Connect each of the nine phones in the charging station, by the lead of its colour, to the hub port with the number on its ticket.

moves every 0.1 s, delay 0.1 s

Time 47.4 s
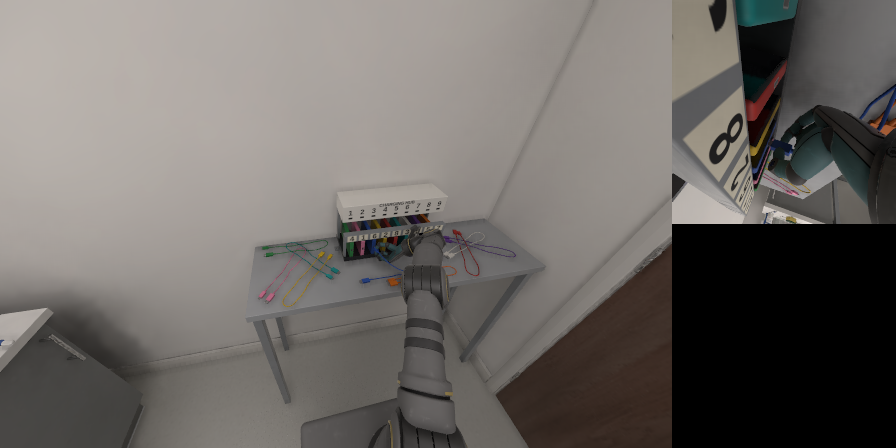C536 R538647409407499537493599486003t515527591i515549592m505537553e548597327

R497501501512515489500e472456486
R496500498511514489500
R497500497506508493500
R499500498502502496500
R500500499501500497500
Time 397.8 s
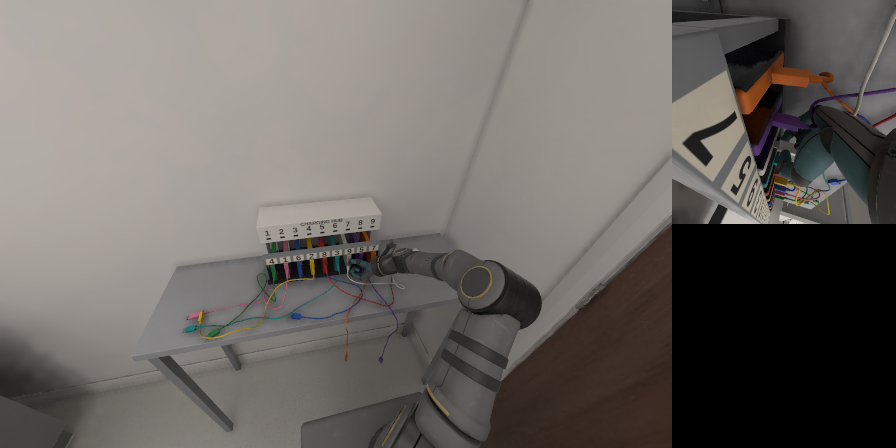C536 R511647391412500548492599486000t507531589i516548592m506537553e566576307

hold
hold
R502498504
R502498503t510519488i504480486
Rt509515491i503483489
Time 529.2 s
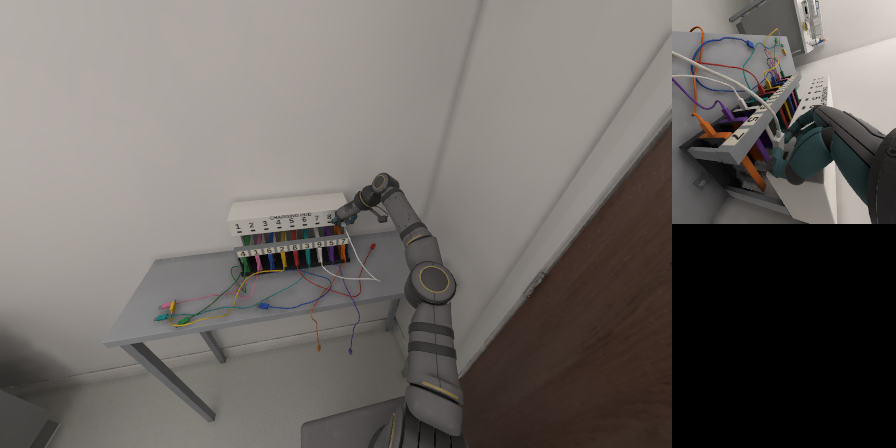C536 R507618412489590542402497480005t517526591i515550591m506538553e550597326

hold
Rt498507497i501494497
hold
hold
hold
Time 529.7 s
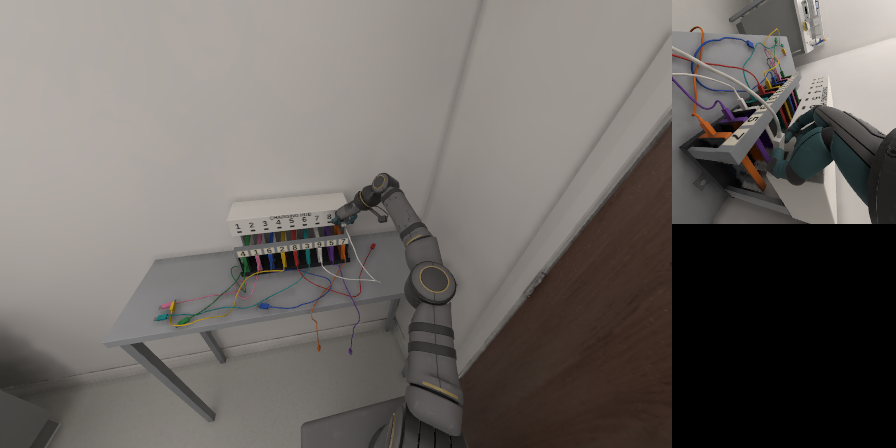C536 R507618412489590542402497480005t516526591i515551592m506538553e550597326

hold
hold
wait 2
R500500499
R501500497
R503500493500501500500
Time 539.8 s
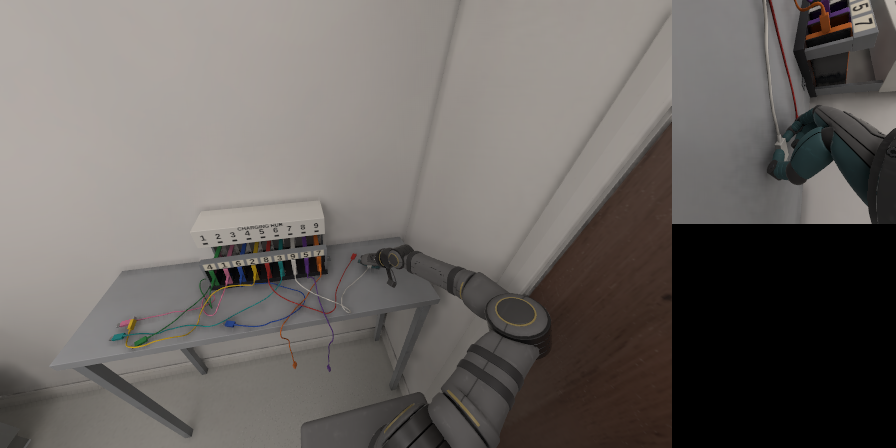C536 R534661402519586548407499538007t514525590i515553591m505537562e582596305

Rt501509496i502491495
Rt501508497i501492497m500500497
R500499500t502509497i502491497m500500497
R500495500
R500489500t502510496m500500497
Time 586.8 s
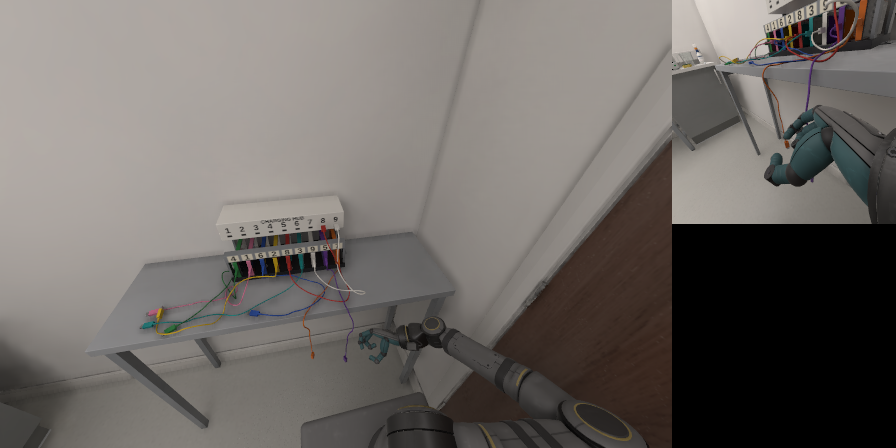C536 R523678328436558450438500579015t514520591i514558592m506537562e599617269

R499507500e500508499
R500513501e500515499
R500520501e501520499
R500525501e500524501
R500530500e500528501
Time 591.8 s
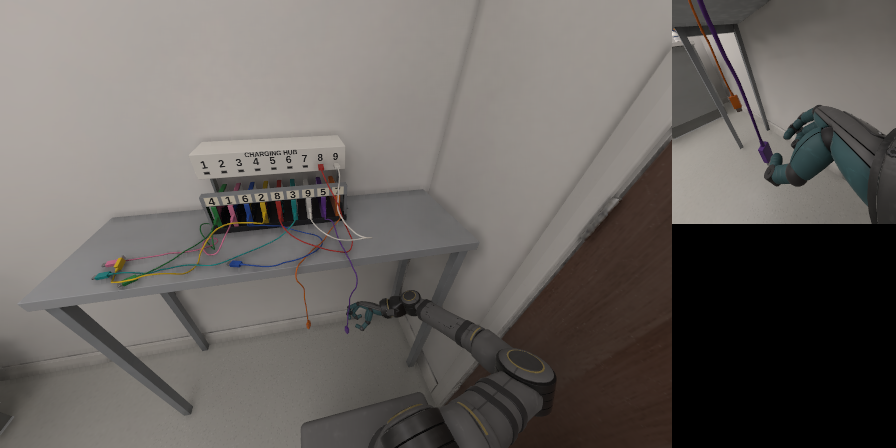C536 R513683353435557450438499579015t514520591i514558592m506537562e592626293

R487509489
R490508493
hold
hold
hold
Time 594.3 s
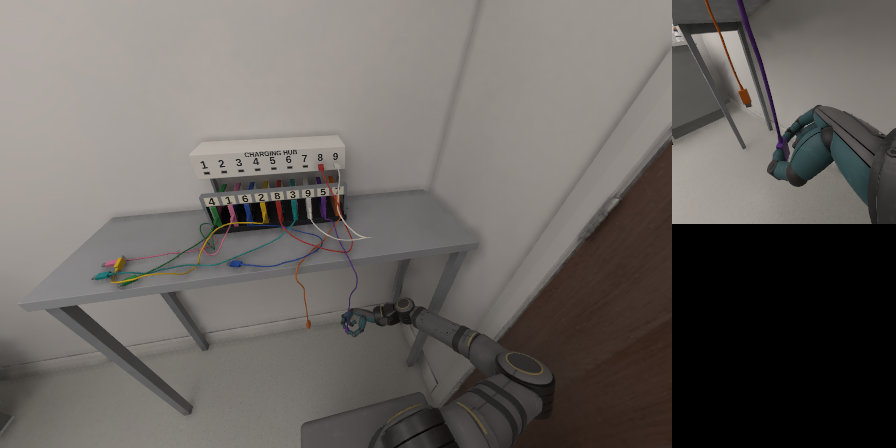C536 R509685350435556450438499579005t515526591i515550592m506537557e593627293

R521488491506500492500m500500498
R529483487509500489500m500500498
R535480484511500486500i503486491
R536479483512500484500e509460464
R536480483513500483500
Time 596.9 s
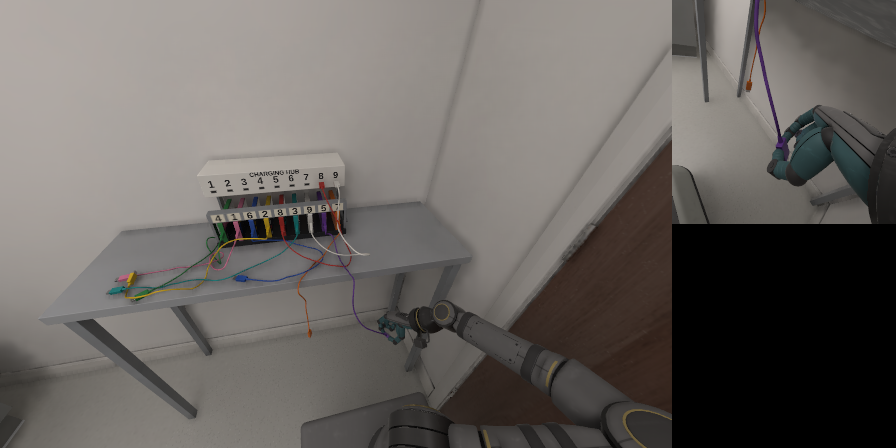C536 R539670337471593479438499579005t515526591i515550592m506537553e595593262

R500477500e500477500
R500476500e500476500
R500476500e500476500
R500476501e500476500
R500476501e500477500
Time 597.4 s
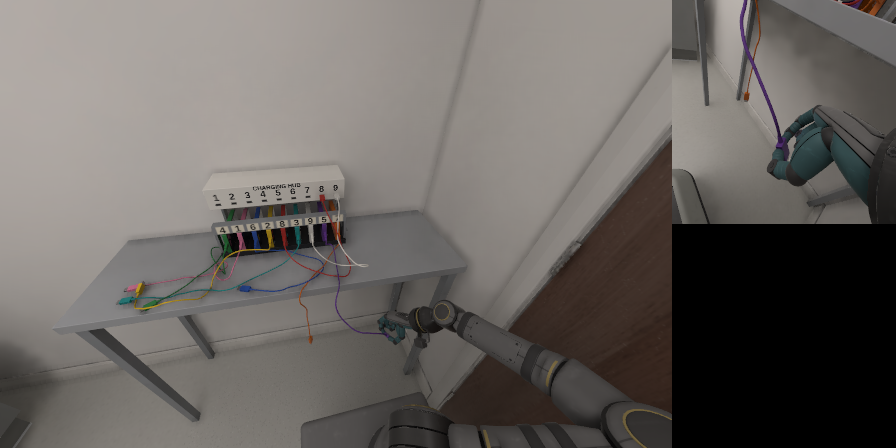C536 R539670337471593479438499579005t515526591i515550592m506537553e595593262

R500477501e500477500
R499477500e500477500
R499477500e500477500
R500478500e501477500
R500476501e501476500
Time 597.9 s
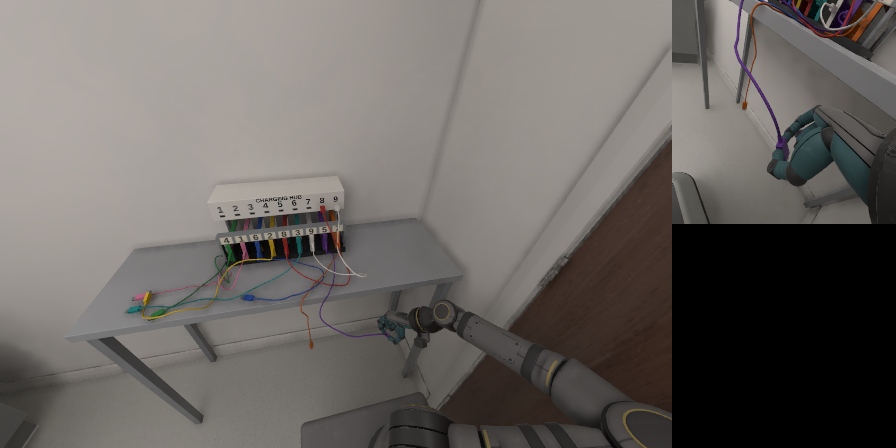C536 R539670337471593479438499579005t515526591i515550592m506537553e595593262

R500474501e500474500
R500475501e500475500
R500480500e501477501
R500486500e501483502
hold
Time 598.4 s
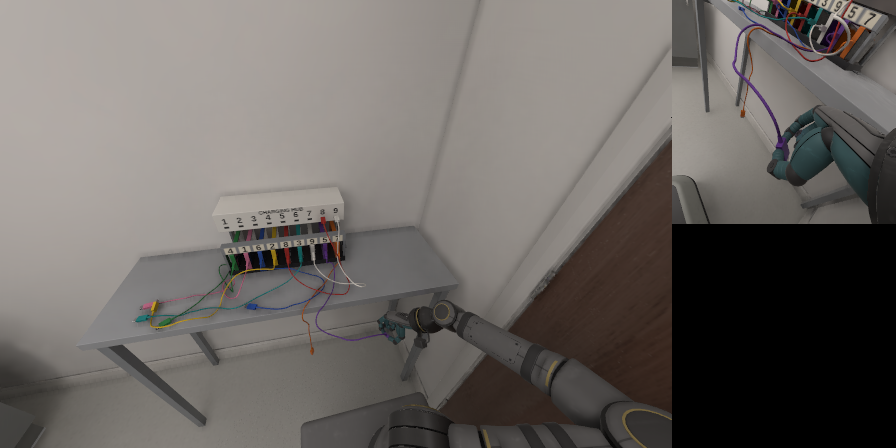C536 R539671337471593479438499579005t515526591i515550592m506537553e595594263

hold
hold
R498493501502498499500
R496486502504495498500
R493473503508491497500
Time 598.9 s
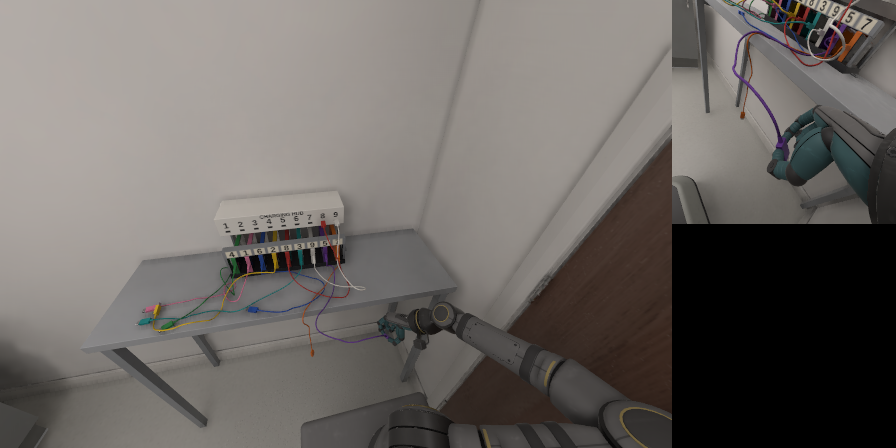C536 R539671337472594480437498578005t515526591i515550592m506537553e595594262

R490462503511488496500
R487453504514485495500t501514493i503485490m500501499
R485449505516483495500
R481448506516482495500
R477449507516483495500
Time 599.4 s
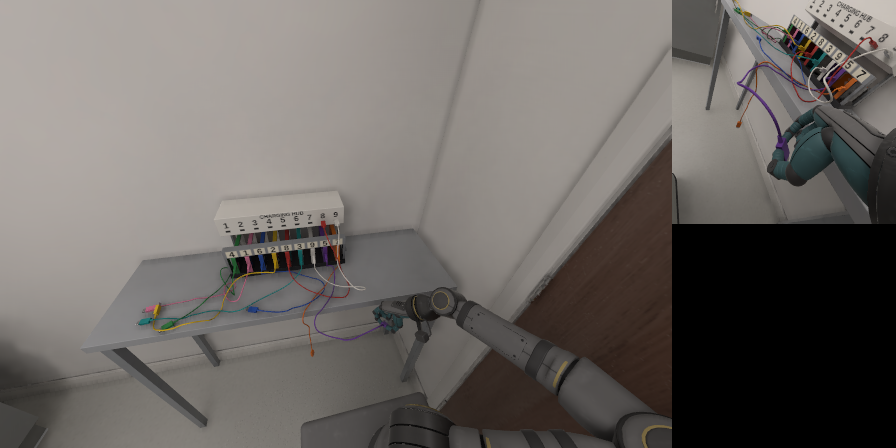C536 R534653339482598493423490563005t515526591i515550592m506538553e593591258

R471451510515483495500
R466453512515483496500
R463455513515483496500
R461457514515484496500
R459461515515484496500
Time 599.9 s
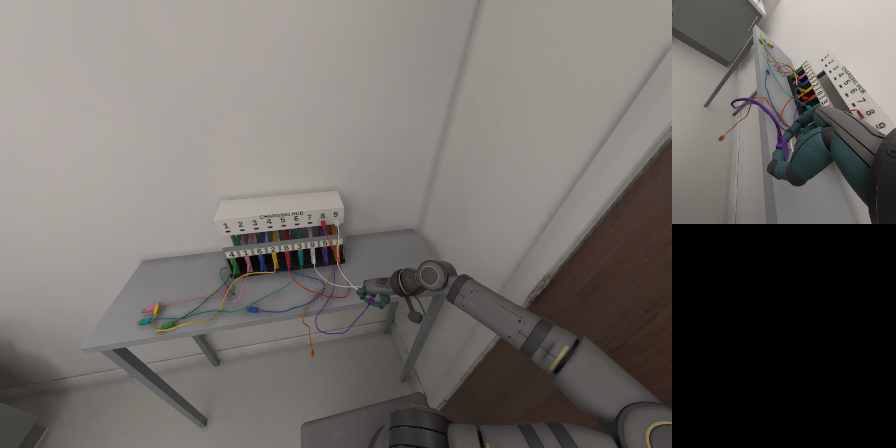C536 R521632344489599513408485537005t515526591i515550592m506538552e592587266

R455465518515485496500
R452472520515485496500
R448477523514485496500
R446481524514485496500
R445483526514486496500
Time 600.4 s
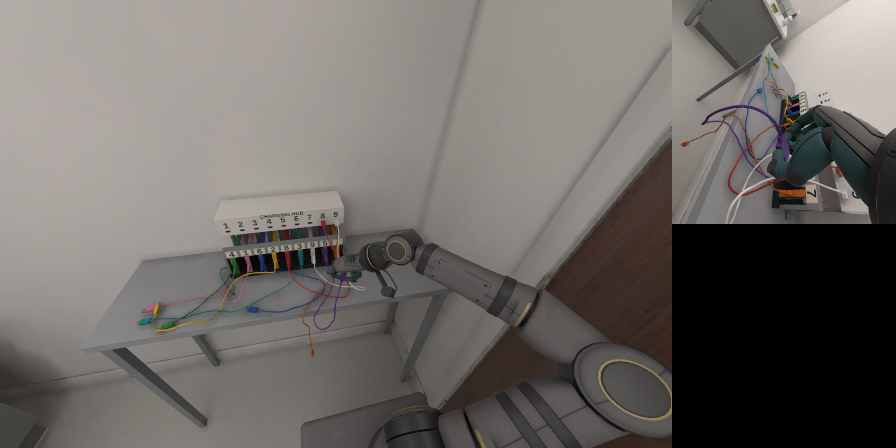C536 R500618353490594531402486511005t515526591i515550592m506538552e584580285

R445485527513486496500
R446487530513487496500
R447491535511488497500
R448495541510490497500e457503547
R452499546509492498500e455510547
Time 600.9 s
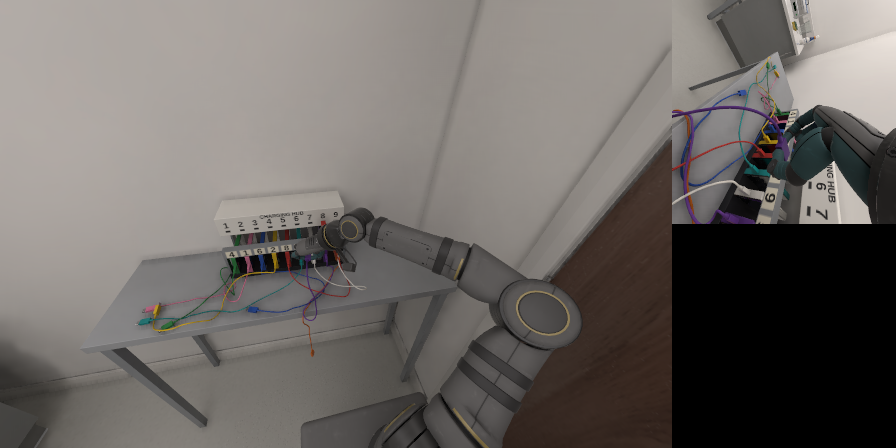C536 R476612366488588546401492489005t515526591i515550592m506538552e567576305

R457501549507493498500
R466503548506495499500
R476504543504497499500
R486504534
R494503523
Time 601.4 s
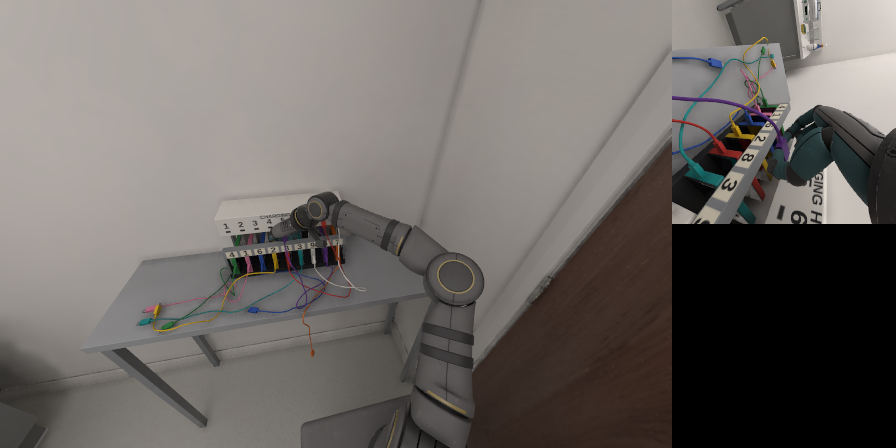C536 R459613386485584553402496479005t515526591i515550592m506538552e550583320

R498502513
hold
hold
hold
hold
hold
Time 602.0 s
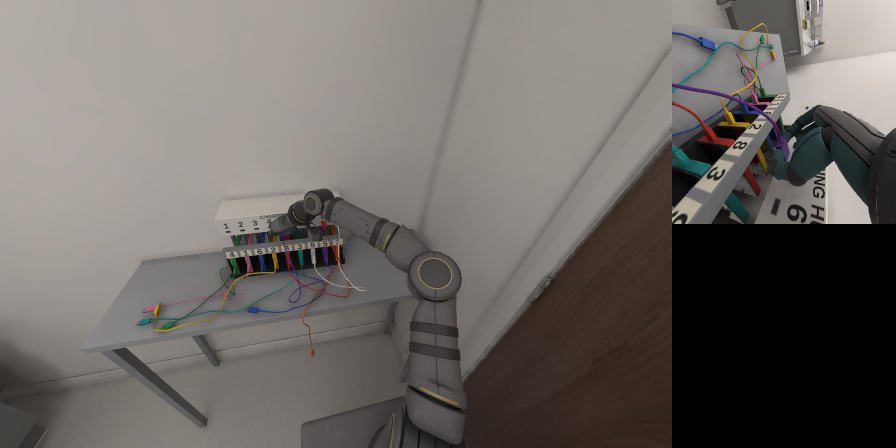C536 R458613391485583553402496479005t515526591i515550592m506538552e547585321

hold
hold
hold
R501499499
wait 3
R501500502500500499500
R500500503499499499500
R500499504499499498500
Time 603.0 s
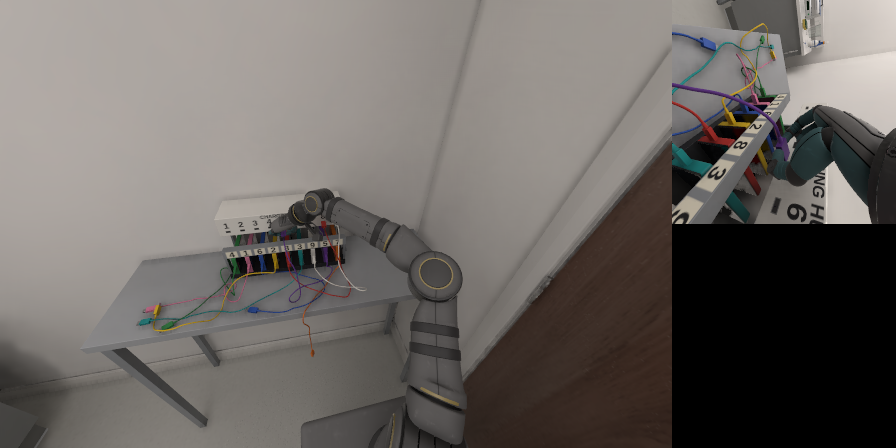C536 R458613391486584553402497479005t515526591i515550592m506538552e547585321

R500499505499498498500t500514494i503485489
R500499505
R500500505500499498500
hold
hold
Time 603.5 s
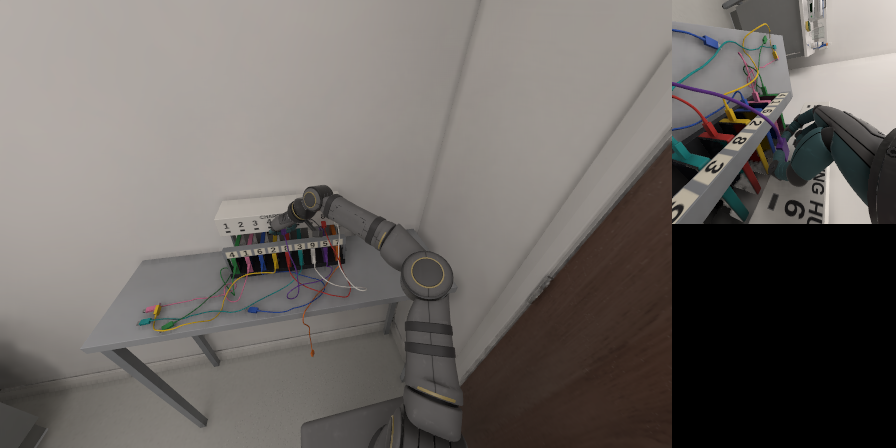C536 R458613393487584552403499477005t513526591i517549592m506538552e544586323

hold
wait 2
R500499500500502501500
R500500501500504503500
R500500501500506505500
R500500501501507506500
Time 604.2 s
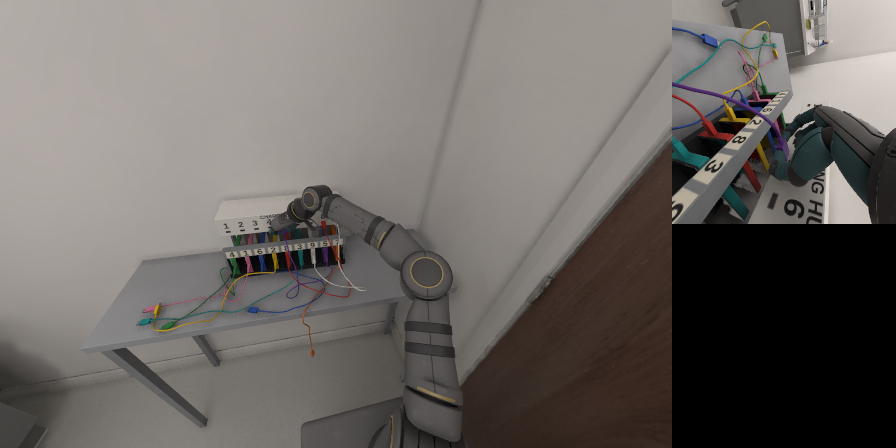C536 R458613393487584553402498480005t513526591i517549592m506538552e545585322

R500499501501507506500
R500499501501506506500t503514494i502485490
hold
R501500500
hold
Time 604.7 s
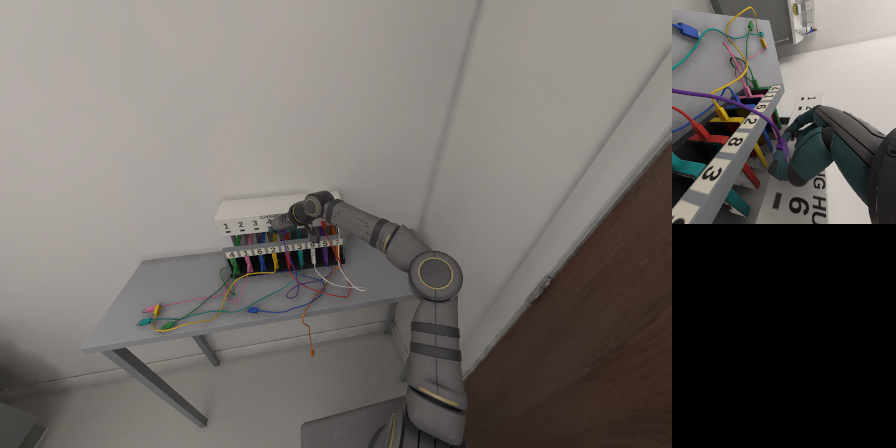C536 R458613394485582555401490488005t514525591i515549592m506538552e548584321

hold
hold
R500500500500499498500t502512495i503487492
R500500501501498496500t502511496i503489493
R500500502501498495500t501509496
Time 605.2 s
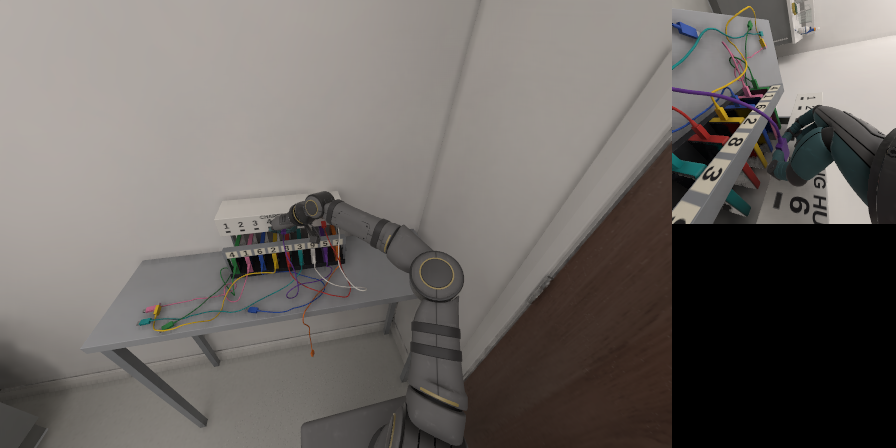C536 R458613393486583555401491488006t515525591i515549592m506538552e547584321

Ri501490494
R501500503t501507497
R500500504t503507498
Rt503507498i498492495
R500499502
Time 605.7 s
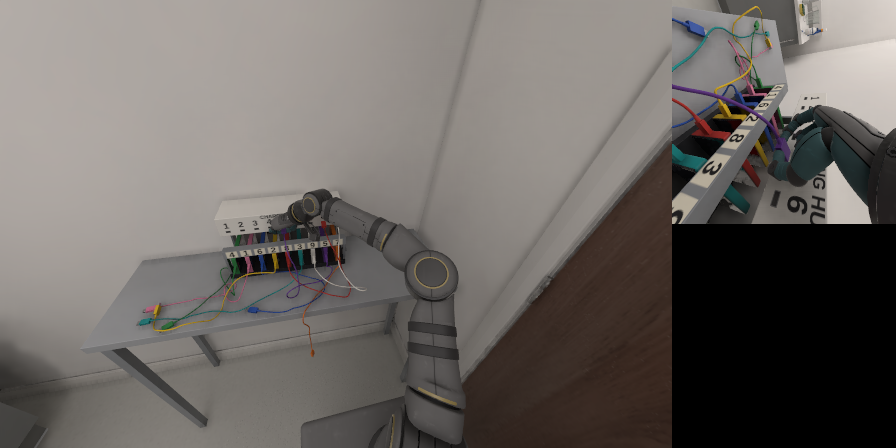C536 R458614395488583555401495486006t515525591i517549592m506538552e545584321

hold
Ri502493496
Rt499507497
Ri501493496
hold
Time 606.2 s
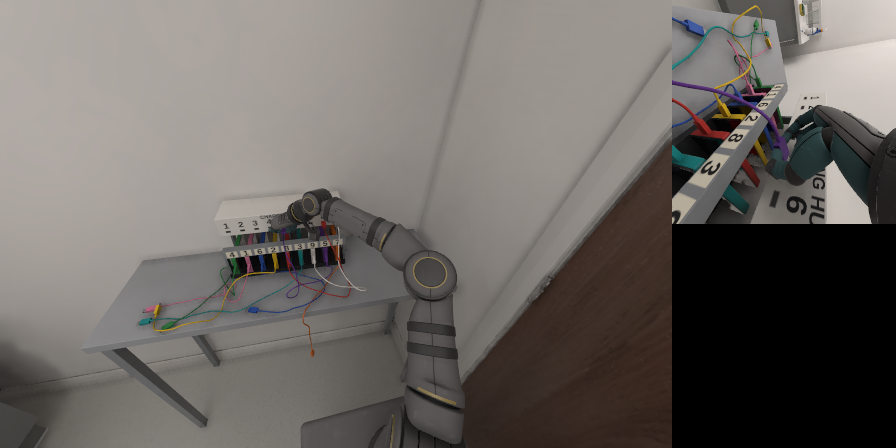C536 R458613395488583555401495486006t517525591i516549591m506538552e545584321

Rt499507498
hold
Rt500509497i502492496
R501500500t500511496i502491495
R501500499499499500500
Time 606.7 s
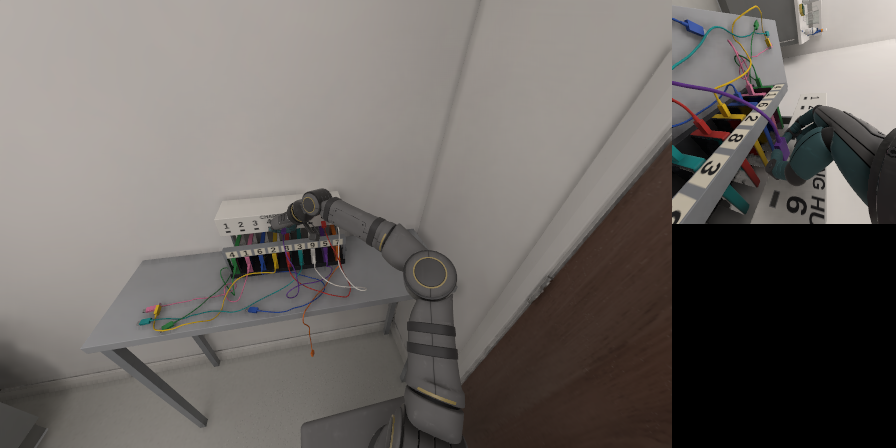C536 R458613395488583555401495486006t517525591i516549591m506538552e545584321

R501499498495496497500i501490494
R501499499492492494500
R501499499493493495500
R500500500496496497500
hold
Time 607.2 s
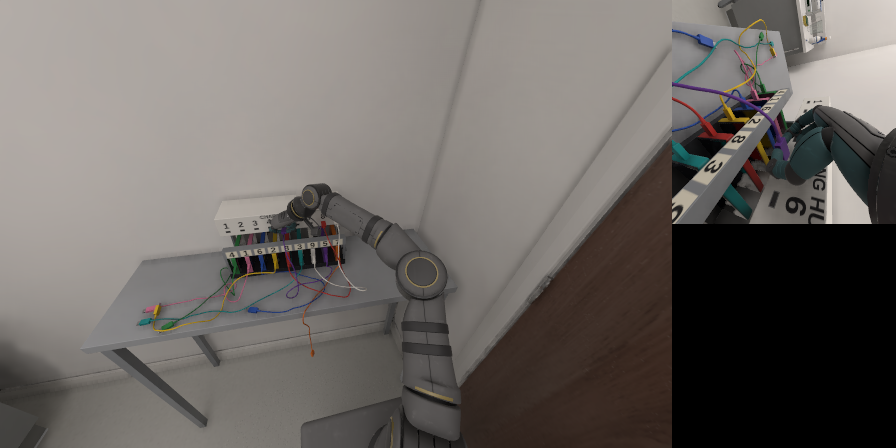C536 R458614394489587548402499479005t516525591i515549592m506538552e541586323

hold
hold
R501499500
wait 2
R501499500499497500500t499510496
R501499500498494500500
hold
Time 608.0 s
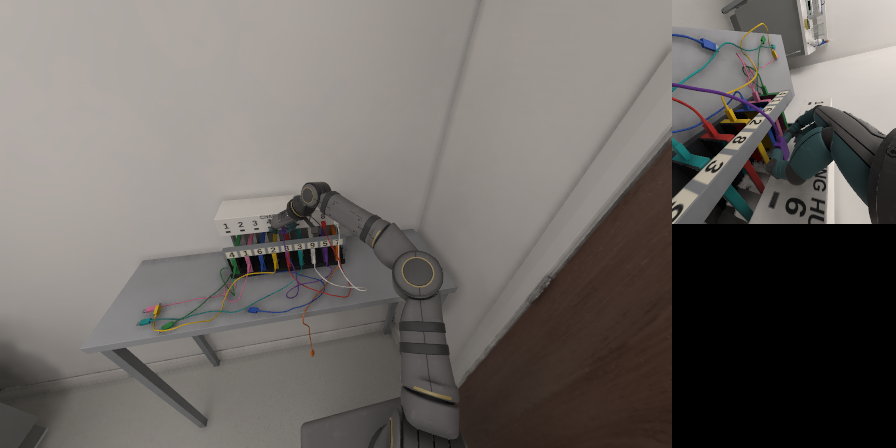C536 R458613394489588547403499477005t516525591i515549592m506538552e540587324

R501499501499497500500
R500499501
R500499502
R500499503
R500499503
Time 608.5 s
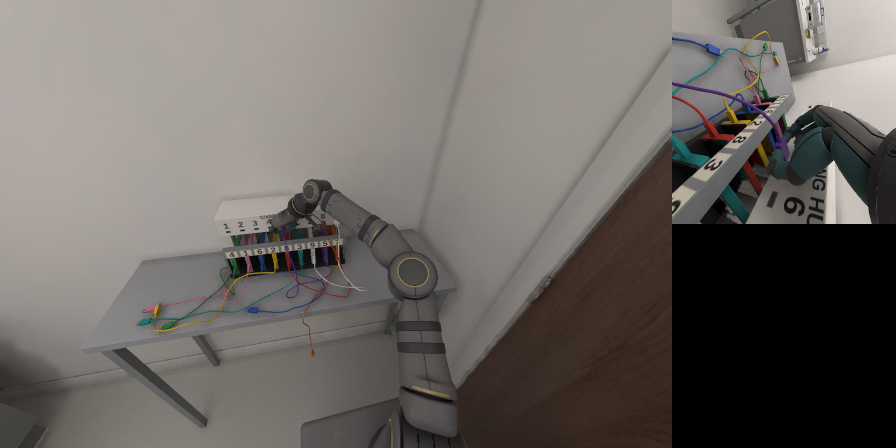C536 R458613394487588545404499474005t515525591i515549592m506538552e538588325

hold
hold
hold
hold
hold
R501500502501500500500t499512495i502488493
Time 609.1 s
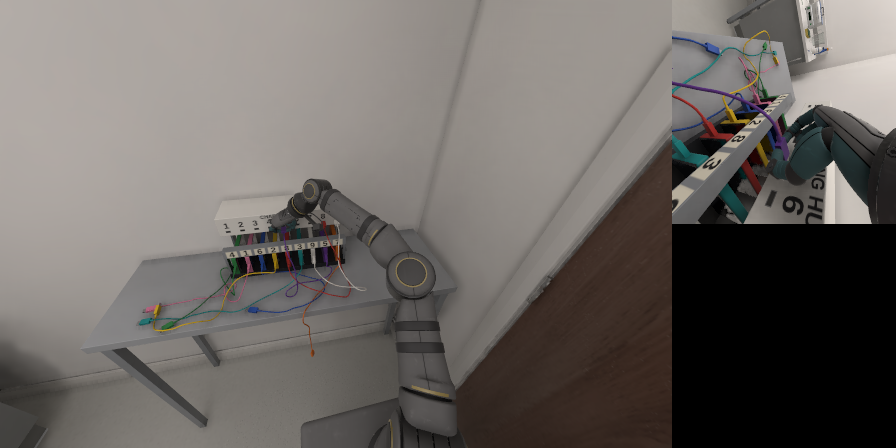C536 R458613395487588545404499474005t516525591i515549592m506538552e538588325

R501500503502500500500t499512494
hold
R500500503503501501500
R499500503t499512495
R499500503
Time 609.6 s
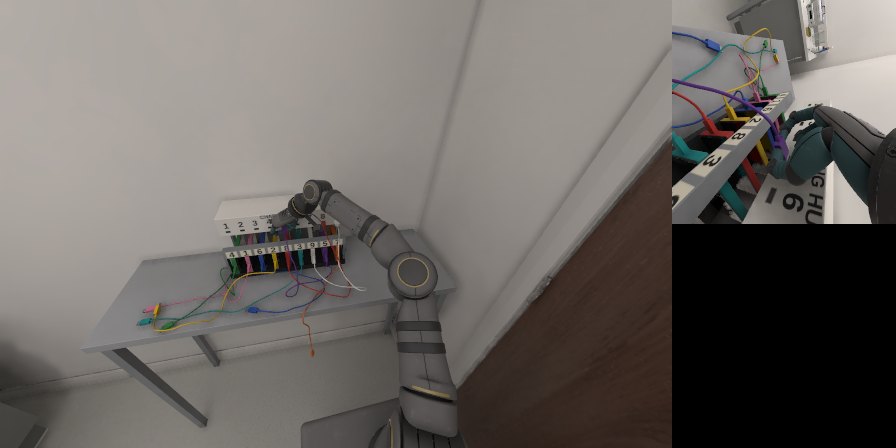C536 R458613395487587548403499474005t516526591i520548592m506538552e539588325

hold
R499500503
hold
hold
R500500501
R500500500t499511495i497490493
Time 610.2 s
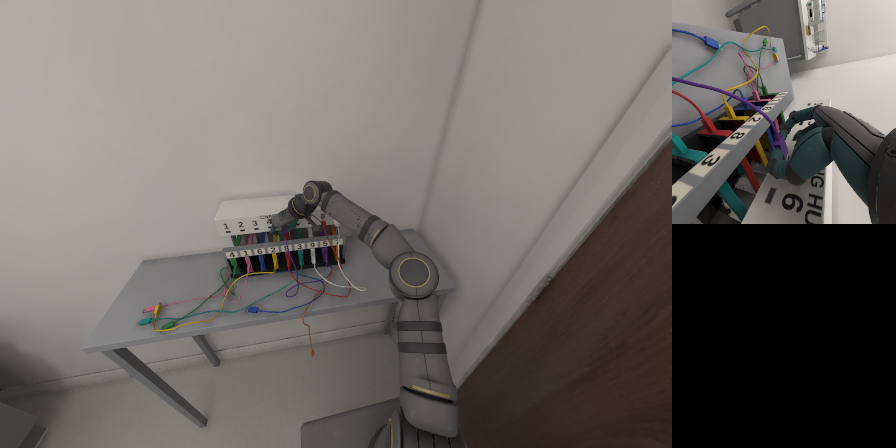C536 R458613396486586548403499475005t517525591i520548592m506538552e539588325

R500500498
R500500497t500510496
R500500497
hold
hold
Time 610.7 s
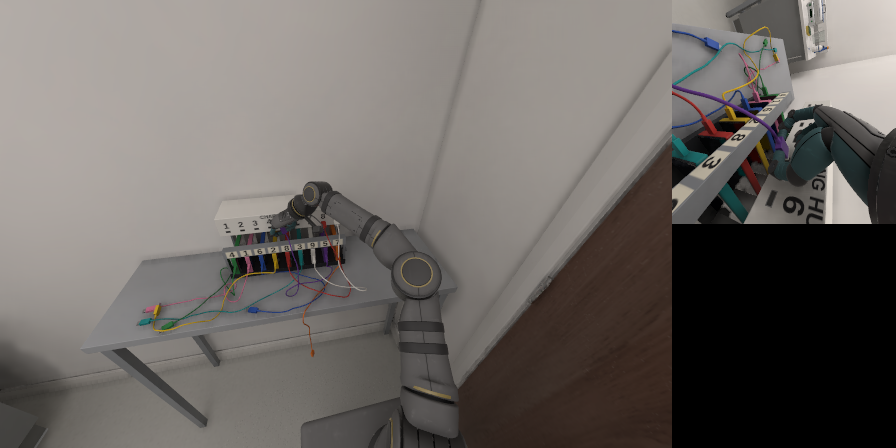C536 R458613394486586549403499475004t514526591i522547591m506538552e540587324

hold
hold
R501500499t504509497i496492495
Rt504508497
R501499499t504507497i496493496
R501499499t502507497i497494496
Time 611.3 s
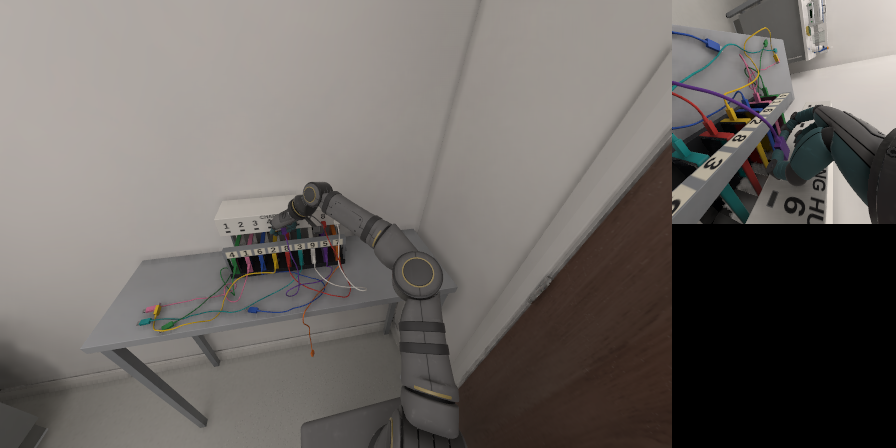C536 R458613394486586548403499475005t516525591i518548592m506538552e541587324

hold
Rt500506497i500495497
Rt500506498i501495498
hold
hold
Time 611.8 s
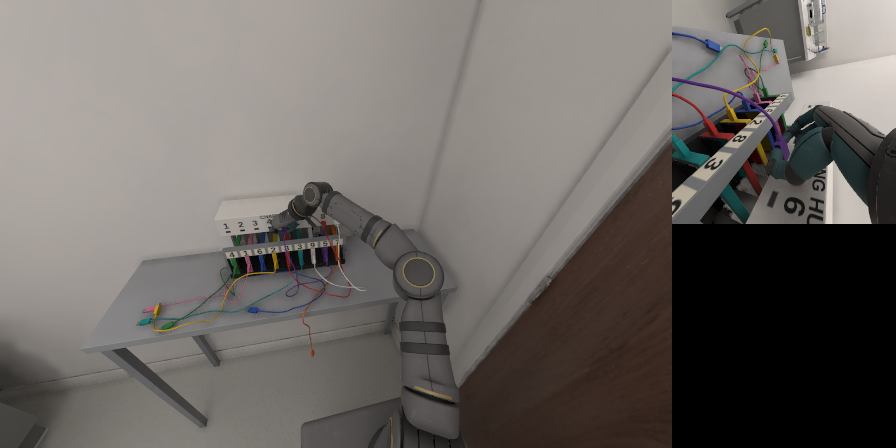C536 R458613394486586548403499474006t517525591i515549592m506538552e541587324

R500499500497499499500
R499499500494497499500
hold
R499500501
R500500502t499505498
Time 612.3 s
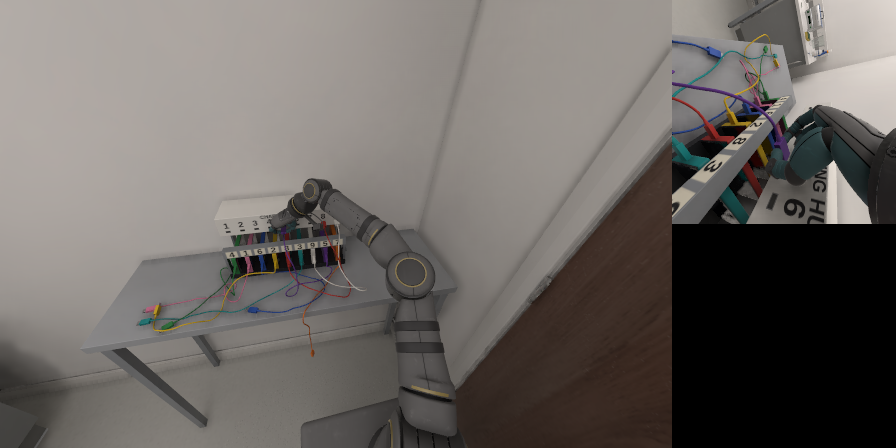C536 R458613394486589543404499472006t517525591i515549592m506538552e537589325

R500500503
R500500504
hold
R500500503
hold
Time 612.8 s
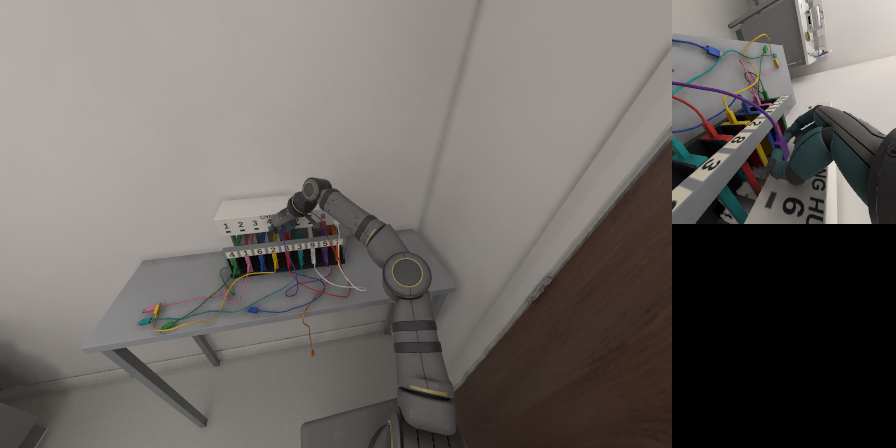C536 R457613395486589543404499472005t517525591i515549592m506538552e536589325

hold
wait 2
R501500501
R502500501
hold
R503500501
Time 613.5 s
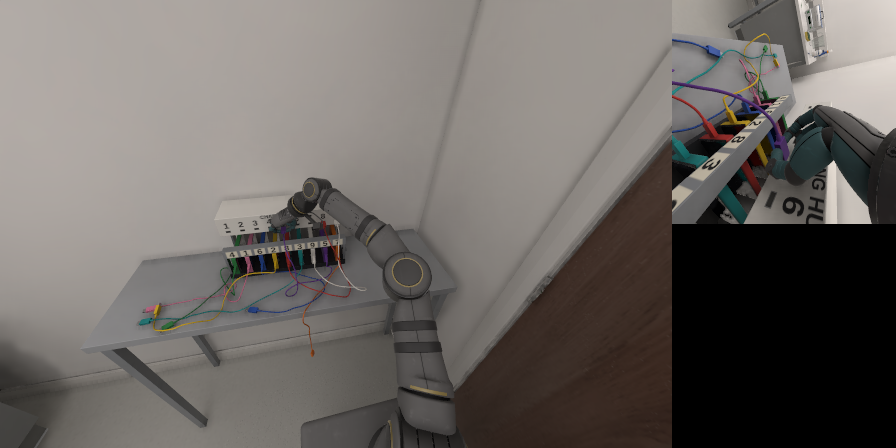C536 R458613395486589544404499472006t517525591i515549592m506538552e536589325

hold
R502500502
R501500503
hold
R501500503
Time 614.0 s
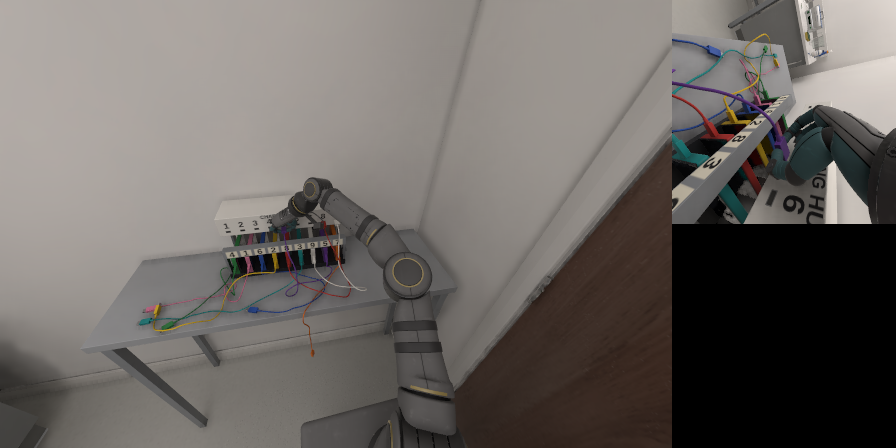C536 R458613395486589543404499472006t516525591i515549592m506538552e536589325

hold
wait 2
Rt498505498i501495497
hold
hold
R501500503t499508497i501493496m500500501
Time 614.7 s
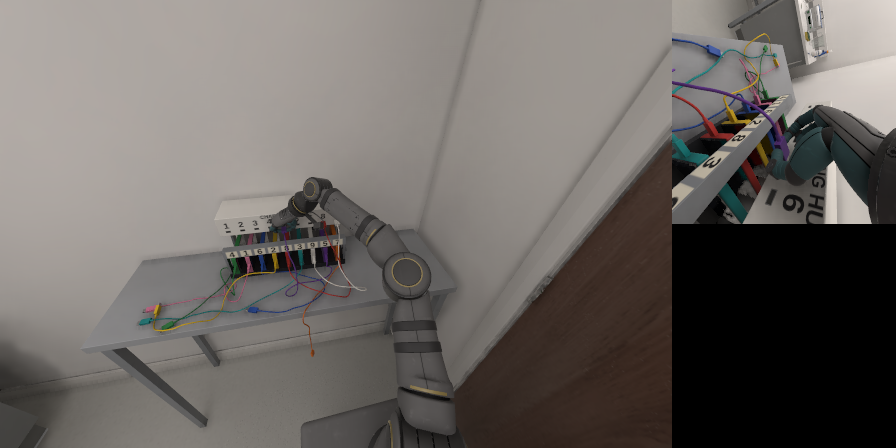C536 R458613395486589543404499472006t516525591i516549592m506538552e536589325

R500500504t499510496i501491495
R500501505
R500501506i502491495
R501501506t499509497m500500499
R501501507
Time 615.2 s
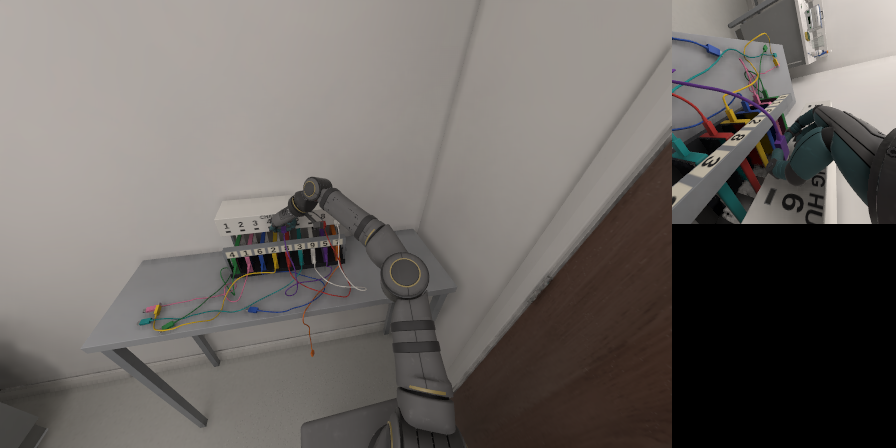C536 R458613396486589543404499472005t516526590i515549591m506538553e535590326

hold
hold
hold
hold
R501501505t498514494i502487492m500500501
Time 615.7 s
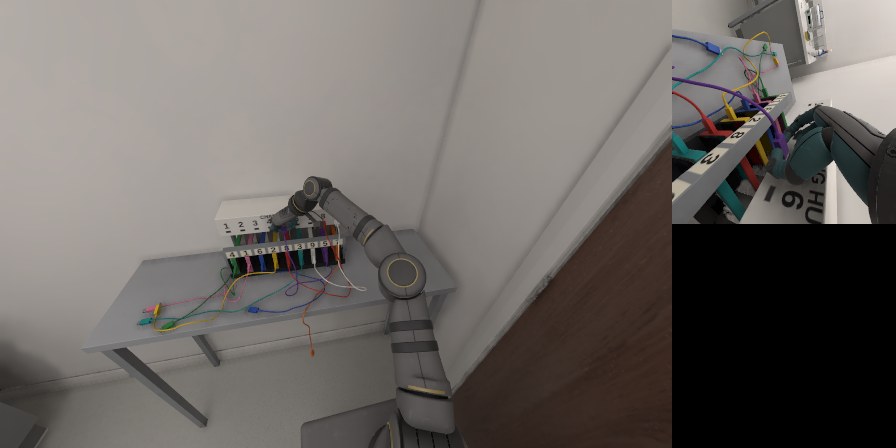C536 R458613397486589543404499472005t517526590i516549591m506538552e534590326

R501501506t499518491i503483489
R500501508i503483488
R501501509
R501501510i504482488
R501502511
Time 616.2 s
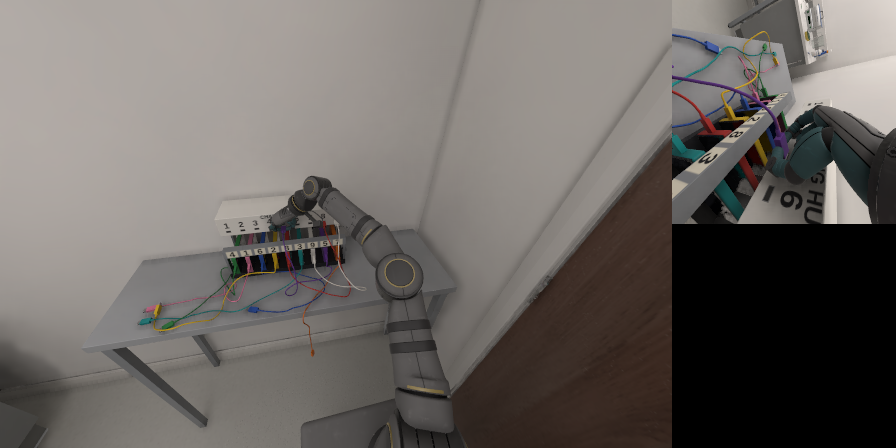C536 R457613398486589543404499472004t518527590i516549591m506538553e532591326

R501502511
R501502510
hold
hold
R502501505
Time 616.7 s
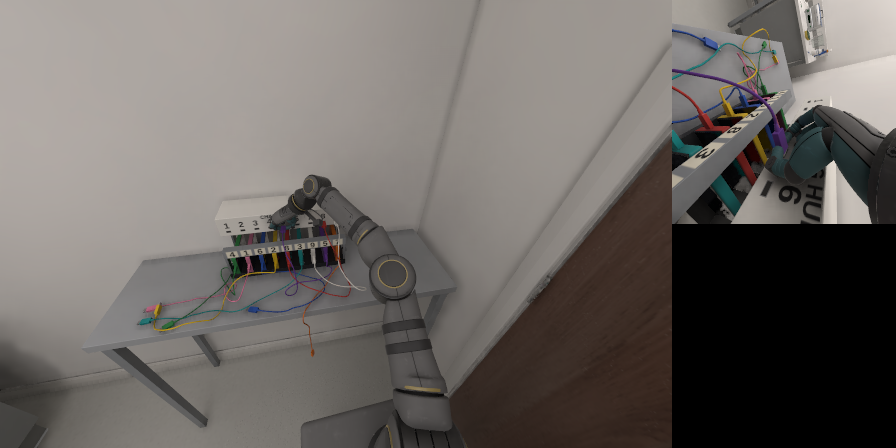C536 R457613399486589543404499472003t518527589i515549592m506538553e529592327

R502501504
R502501503
Rt496516493i504482487m500500499
hold
hold
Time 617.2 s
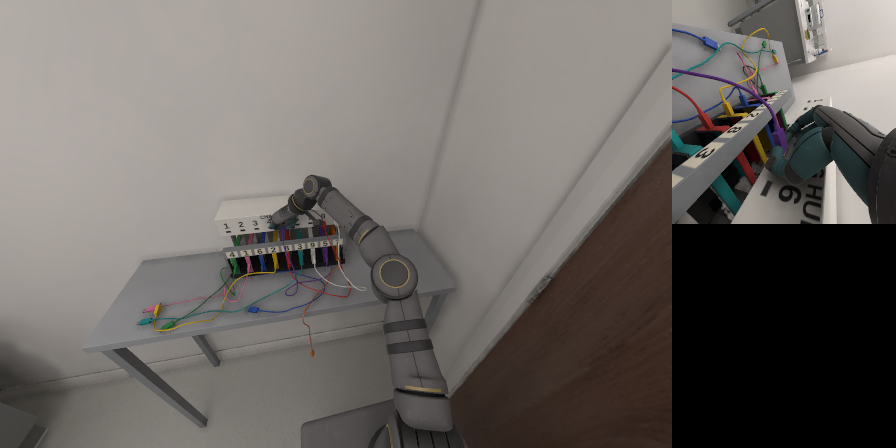C536 R457613399486589544404499472004t518527590i515549592m506538553e531591326

R500501502t498508496i502490494
R499500500t501500500i500499500m500500501
Rt501499500i500501500
R499500500t500499500i500502500
R500500498501501500500t499499500i500502500
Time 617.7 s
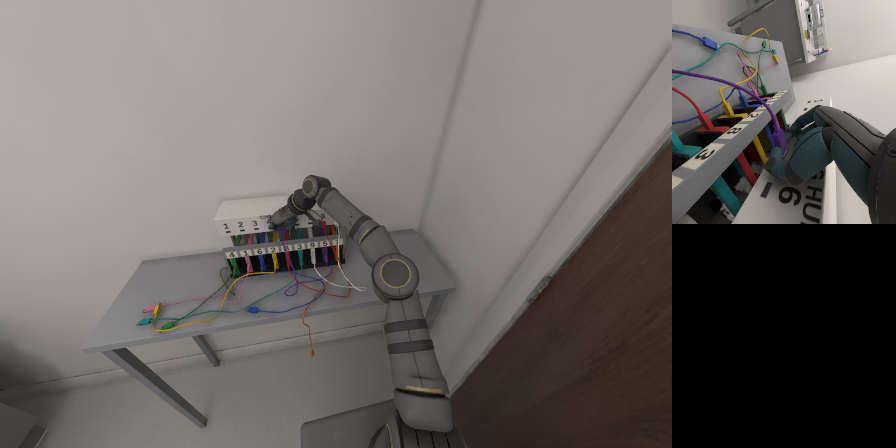C536 R457613398486589544404499472006t519525590i515551592m506538553e531591326

R501499494502502500500
R503498490502504500500e522493497
R504498486503505500500t499499499
R505499484503506500500
R505500484503506500500
